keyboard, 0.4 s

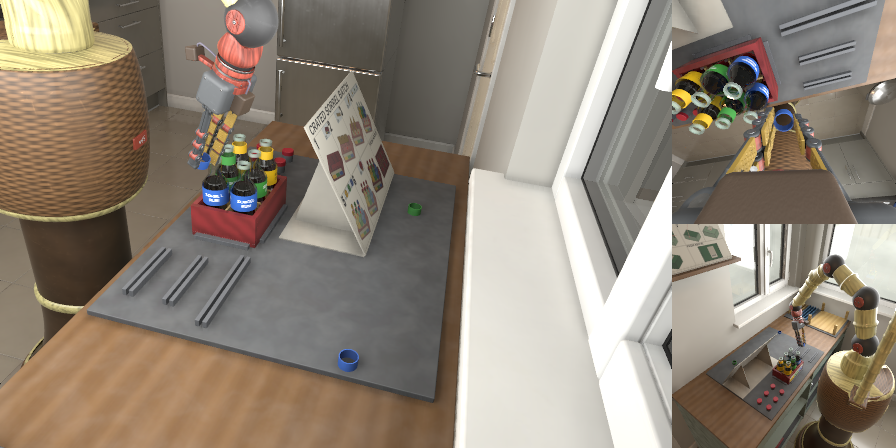R -208 427 889, -34 92 17, -45 0 -89, 30. Base. Camera 649, 5 53 85, 100 -9 0

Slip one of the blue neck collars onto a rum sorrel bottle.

> d26 r2 w54 i2 q11 j4 x4
